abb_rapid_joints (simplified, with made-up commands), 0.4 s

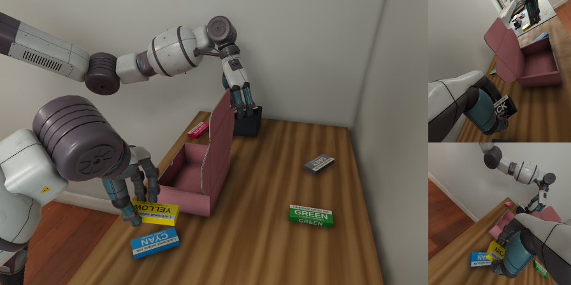R joints 70 39 -40 103 80 -79 -47, 699 -121 131, 13 1 -99, 3 100 1, 37, tips 21 25 153, 30 82 154, 6 83 154. L joints 74 29 -14 71 62 -86 -59, 883 329 137, 14 4 -99, -44 90 -2, 37, tips 21 -26 153, 30 -83 154, 6 -84 154. Torso joints 438. Base. Camera 889 -539 534, -9 85 -51, 100 9 -1
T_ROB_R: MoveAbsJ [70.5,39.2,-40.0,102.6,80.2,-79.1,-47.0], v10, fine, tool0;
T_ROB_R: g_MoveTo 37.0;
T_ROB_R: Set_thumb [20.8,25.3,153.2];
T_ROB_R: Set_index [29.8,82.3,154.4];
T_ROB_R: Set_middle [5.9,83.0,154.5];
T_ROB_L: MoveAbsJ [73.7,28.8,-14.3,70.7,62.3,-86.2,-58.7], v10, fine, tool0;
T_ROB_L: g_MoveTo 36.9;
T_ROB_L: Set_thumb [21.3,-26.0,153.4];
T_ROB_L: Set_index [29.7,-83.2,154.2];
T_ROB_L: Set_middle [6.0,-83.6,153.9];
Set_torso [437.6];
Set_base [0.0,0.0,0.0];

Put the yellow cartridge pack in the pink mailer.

T_ROB_R: MoveAbsJ [73.3,29.9,-44.4,100.7,70.5,-76.7,-35.3], v300, fine, tool0;
T_ROB_R: g_MoveTo 22.2;
T_ROB_R: Set_thumb [21.2,35.6,151.4];
T_ROB_R: Set_index [29.7,75.8,152.8];
T_ROB_R: Set_middle [6.0,79.1,153.3];
T_ROB_L: MoveAbsJ [70.4,31.3,-15.1,76.2,74.0,-98.4,-74.1], v200, fine, tool0;
T_ROB_L: g_MoveTo 22.0;
T_ROB_L: Set_thumb [21.9,-36.5,151.9];
T_ROB_L: Set_index [29.6,-77.5,153.4];
T_ROB_L: Set_middle [6.1,-80.1,152.7];
